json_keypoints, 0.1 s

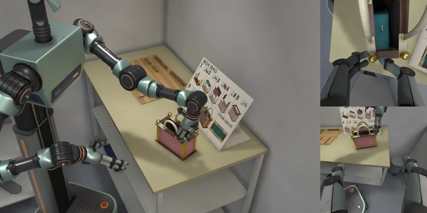R 412 -153 216, 50 71 -50, 82 -58 -1, 126, tips 0 -75 146, 12 74 147, -12 74 147. L 628 116 143, -17 8 -98, 54 84 -3, 22, tips 0 20 145, 12 -19 146, -12 -19 146. Base. Camera 922 -1027 1251, -27 74 -62, 94 35 1
{"right": {"points": [351.9, -238.1, 275.8, 352.3, -110.8, 216.3, 471.4, -195.4, 215.5], "thumb": [0.0, -74.9, 145.6], "index": [11.5, 73.7, 146.7], "middle": [-11.5, 73.7, 146.7]}, "left": {"points": [648.8, 106.5, 260.7, 639.7, 133.9, 142.3, 616.7, 98.2, 143.4], "thumb": [0.0, 20.4, 145.0], "index": [11.5, -19.5, 146.3], "middle": [-11.5, -18.9, 145.7]}, "base": [0.0, 0.0, 0.000]}

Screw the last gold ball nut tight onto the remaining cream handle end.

{"right": {"points": [351.6, -238.0, 276.0, 352.0, -110.8, 216.3, 471.1, -195.4, 215.7], "index": [11.5, 73.6, 146.8], "middle": [-11.5, 73.6, 146.8]}, "left": {"points": [648.2, 107.1, 262.6, 629.2, 137.7, 146.1, 625.2, 94.5, 143.5], "thumb": [0.0, 20.3, 144.9], "index": [11.5, -19.8, 146.3], "middle": [-11.5, -20.4, 146.7]}, "base": [0.0, -0.1, 0.000]}
